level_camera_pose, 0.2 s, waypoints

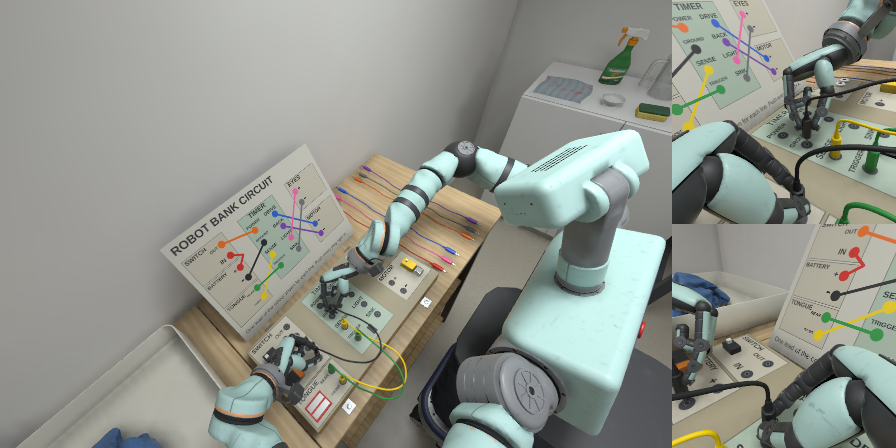R -70 659 298, -17 72 -67, -97 -1 24, 2, tips 13 28 104, 14 48 106, 6 38 55. L -102 655 197, 62 77 16, 25 0 -97, 2, tips 13 -28 104, 14 -47 105, 6 -38 53. Base. Camera 1568, -7 77 64, 100 9 0
R482665324483572433403499524002t500500500i500500500m500500500 L474664299562577516525500403002t500500500i500500500m500500500 B500500500

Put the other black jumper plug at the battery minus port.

R482665325483572433403499524000t500506498i501494498 L474664299562577516525500403000t501489496i502512496m500501500
